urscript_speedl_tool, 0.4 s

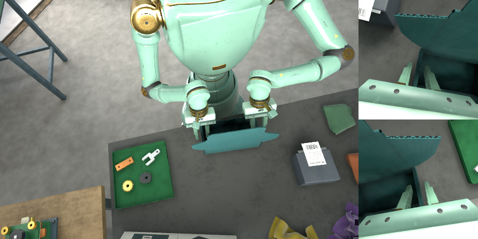R -27 866 305, 2 90 -43, -99 -3 -11, 31. L 195 867 328, 7 90 -43, -99 3 -10, 31. Base. Camera 941, -13 91 40, 99 14 0

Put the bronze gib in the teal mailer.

speedl(in_tool([0.018, 0.120, -0.084, 0.04, -0.32, 0.02]), a=5) # right
rq_move(109) # right
speedl(in_tool([0.008, -0.056, -0.075, -0.56, -0.30, -0.15]), a=5) # left
rq_move(206) # left
set_base([0.000, 0.000, 0.000])
